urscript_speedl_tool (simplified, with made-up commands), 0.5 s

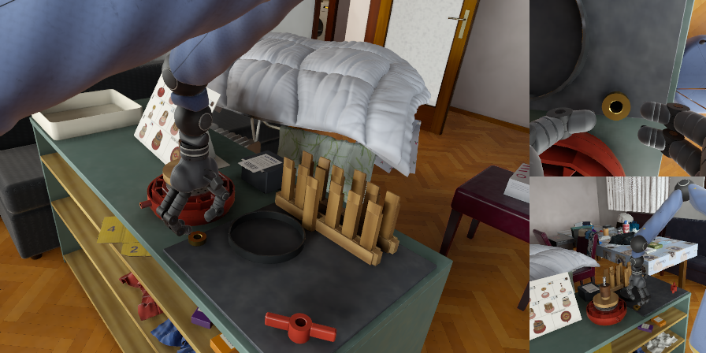R -129 541 765, 0 100 0, -74 0 -68, 47, tips 0 -36 159, 15 34 160, -15 34 160. Base. Camera 600, 3 47 88, 100 -6 0

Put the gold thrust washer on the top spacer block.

speedl(in_tool([-0.001, -0.004, 0.056, 0.00, 0.00, 0.00]), a=5)
rq_move(175)
set_thumb([0.000, 0.000, 0.000])
set_index([0.000, 0.000, 0.000])
set_middle([0.000, 0.000, 0.000])
set_base([0.000, 0.000, 0.000])
